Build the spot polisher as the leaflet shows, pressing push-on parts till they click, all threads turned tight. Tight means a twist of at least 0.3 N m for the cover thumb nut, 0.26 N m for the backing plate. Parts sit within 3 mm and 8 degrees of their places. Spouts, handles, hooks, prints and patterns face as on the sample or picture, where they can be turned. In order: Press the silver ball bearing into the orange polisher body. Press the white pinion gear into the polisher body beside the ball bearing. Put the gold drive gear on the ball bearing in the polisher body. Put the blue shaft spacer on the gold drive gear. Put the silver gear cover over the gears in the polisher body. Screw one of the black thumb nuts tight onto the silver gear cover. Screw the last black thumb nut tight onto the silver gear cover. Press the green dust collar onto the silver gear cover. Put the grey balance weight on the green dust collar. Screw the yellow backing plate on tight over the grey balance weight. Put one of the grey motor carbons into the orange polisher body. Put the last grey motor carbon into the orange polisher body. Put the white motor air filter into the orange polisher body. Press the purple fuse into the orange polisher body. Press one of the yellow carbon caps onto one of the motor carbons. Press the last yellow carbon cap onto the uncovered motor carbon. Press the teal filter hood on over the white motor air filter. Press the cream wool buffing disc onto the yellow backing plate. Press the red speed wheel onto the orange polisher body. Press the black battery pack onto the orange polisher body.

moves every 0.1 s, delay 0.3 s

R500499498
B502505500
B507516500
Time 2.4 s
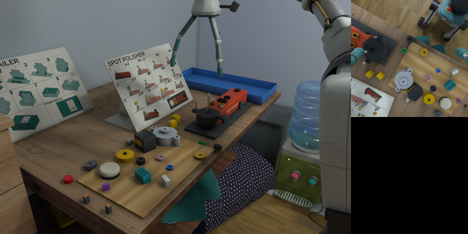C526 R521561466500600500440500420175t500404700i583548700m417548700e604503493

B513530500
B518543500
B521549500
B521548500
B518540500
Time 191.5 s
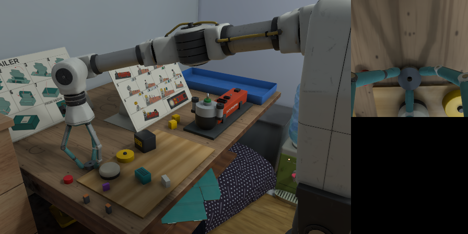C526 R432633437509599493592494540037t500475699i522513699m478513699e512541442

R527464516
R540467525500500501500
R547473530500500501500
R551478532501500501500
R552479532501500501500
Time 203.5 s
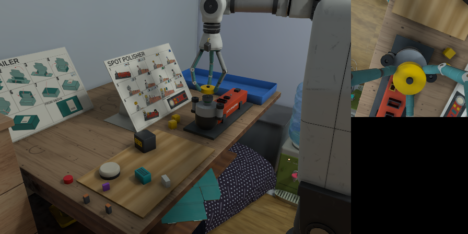C526 R530594502500600500429500570053t500468699i528516699m472517699e617519479

R500503498
R501502498m518489495
hold
hold
R500499499
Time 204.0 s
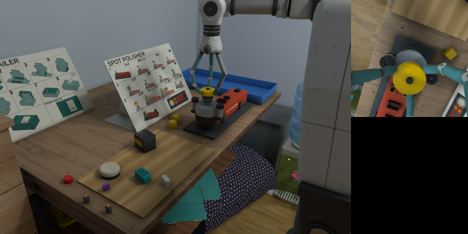C526 R530596502500600500429500570053t500468699i528516699m472517699e617519479

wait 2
R500500498t500515497i479488494m519488495
R500501498
R500503498
R500503499500502500500
R500501499500512500500i480487494m521488494
R500501499500526500500e501497500
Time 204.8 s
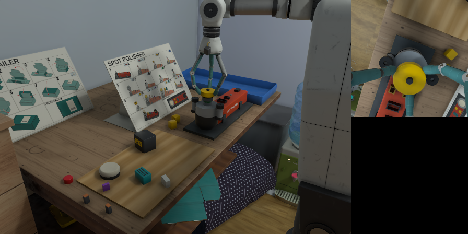C526 R530597502500600500429500570053t500468699i528517699m471517699e617520479

R500501499500545500500
R500501499500560500500
R500501498500569500500
R500501499500572500500
R500501499500573500500
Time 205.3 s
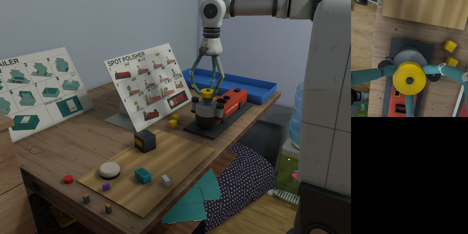C526 R530597502500600500450500587053t500467699i528516699m472517699e617519480

R500501499500574500500
R500501499500574500500e500500500
R500501499500573500500
R500501499500573500500
R500501499500573500500
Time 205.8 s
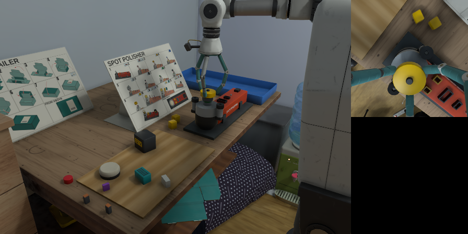C526 R530597502500600500552500585053t500468699i528516699m472517699e616520480

R500501499500574500500e501498500
R500501499500574500500
R501501499500574500500
R501501499500574500500
R501501499500573500500
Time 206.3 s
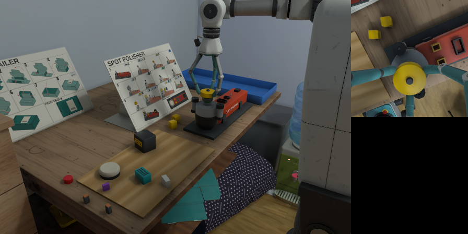C526 R530597502500600500600500492053t500468699i528516699m472517699e616519480

R500501498500573500500
R500501498500573500500
R500501498500574500500e500499500
R500501498500574500500
R500501498500574500500
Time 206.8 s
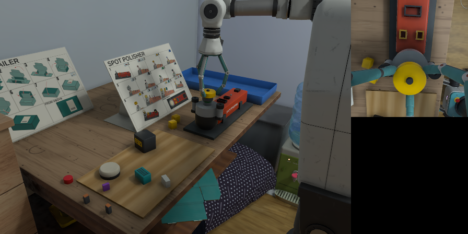C526 R530597502500600500537500407053t500468699i528516699m472517699e617520480

R500501498500573500500i478489494m519487495
R500501498500572500500
R500501498500566500500
R500501499500556500500
R500501499500537500500e500499500
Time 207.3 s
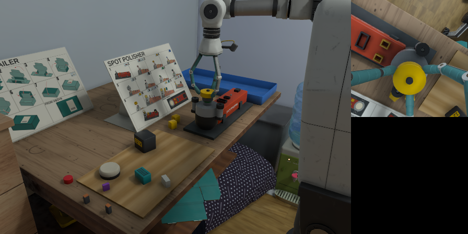C526 R530598502500600500433500426053t500467699i528516699m472517699e617519480

hold
hold
R500501499500502500500i480488494m520489495
hold
hold
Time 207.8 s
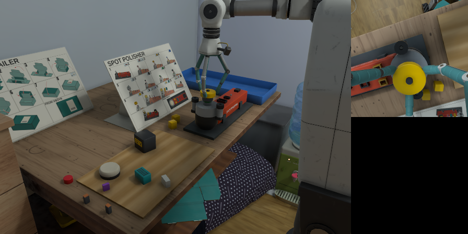C526 R530598502500600500401500489053t500467699i528517699m471516699e616519480

R500500498500501500500t500511498i485491496m515491496
Rt500504499i495497499m505497499
R500499498500498500500t500499500i501500500m499500500
R501499499500491500500t500499500i501501500m499501500
R501499499500471500500t500499500i501501500m499501500
R500499499500450500500t500498500i502501500m499501500
